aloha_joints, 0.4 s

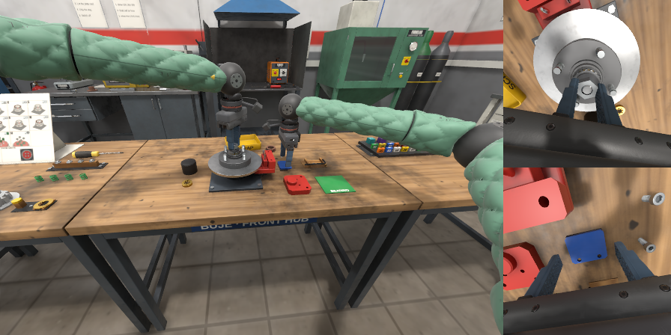R joints 97 46 -91 101 95 -93 -35, 798 -217 43, 0 0 -100, 100 0 0, 78. L joints 121 24 -111 98 -63 79 122, 753 -9 138, 0 0 -100, -82 57 0, 26. Torso joints 479. Base. Head -6 31. Camera 153 -11 410, 85 -9 -53, -10 -99 0
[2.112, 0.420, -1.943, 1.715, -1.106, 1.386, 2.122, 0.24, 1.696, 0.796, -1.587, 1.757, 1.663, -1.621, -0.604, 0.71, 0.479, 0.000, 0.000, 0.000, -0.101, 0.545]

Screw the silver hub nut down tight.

[2.027, 0.445, -1.831, 1.714, -1.180, 1.465, 1.281, 0.00, 1.697, 0.796, -1.587, 1.757, 1.663, -1.621, -0.604, 0.71, 0.478, 0.000, 0.000, 0.000, -0.101, 0.545]
